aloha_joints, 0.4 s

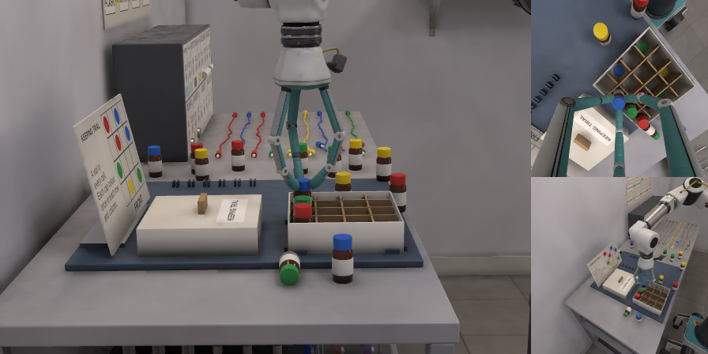R joints 115 -2 -115 81 -65 70 145, 473 177 93, 0 0 -100, -32 95 0, 20, tips 0 -18 199, 13 7 199, -15 8 199. Torso joints 287. Base. Camera 412 1347 403, 10 -96 -25, -100 -9 -2
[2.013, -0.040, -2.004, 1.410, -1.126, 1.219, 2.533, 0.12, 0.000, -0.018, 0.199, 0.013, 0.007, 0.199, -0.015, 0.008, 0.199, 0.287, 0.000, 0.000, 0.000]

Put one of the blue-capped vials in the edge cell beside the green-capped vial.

[1.992, -0.045, -2.020, 1.412, -1.144, 1.196, 2.541, 0.03, 0.000, -0.012, 0.198, 0.005, 0.003, 0.196, -0.007, 0.003, 0.196, 0.287, 0.000, 0.000, 0.000]
